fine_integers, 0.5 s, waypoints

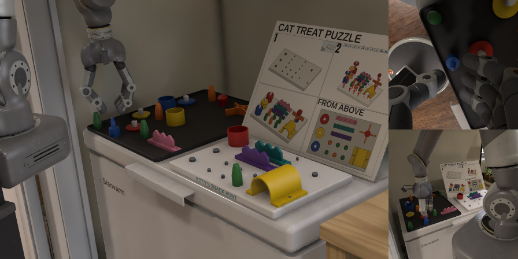R 449 53 93, 1 0 -100, 72 -69 0, 22, tips 0 -24 176, 30 22 178, 0 22 178, -30 22 178. Base. Camera -755 -1031 591, 77 53 -35, 54 -84 -9
44943,5309,9298,28886,12293,102,2219,0,-2374,17600,3034,2199,17802,0,2175,17782,-3034,2178,17793,0,0,0

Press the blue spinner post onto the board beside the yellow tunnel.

45011,5485,4999,28897,12297,65,2222,0,-2422,17541,3034,2145,17757,0,2244,17819,-3034,2238,17818,13,0,0
